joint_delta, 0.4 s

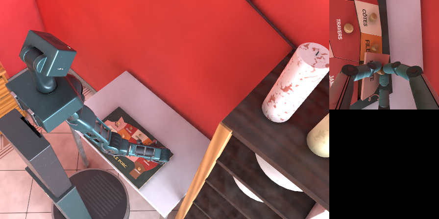R joints 51 18 61 20 -111 -34, 397 -188 75, 55 34 -76, 78 -53 33, 9, tips 0 -15 152, 6 4 148, -13 8 152. Torso joints 836. Base. Camera -202 -645 1736, 42 30 -86, 68 -73 8

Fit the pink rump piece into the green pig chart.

R510572336458576422491t499510495i500498500m511488492 B500500500
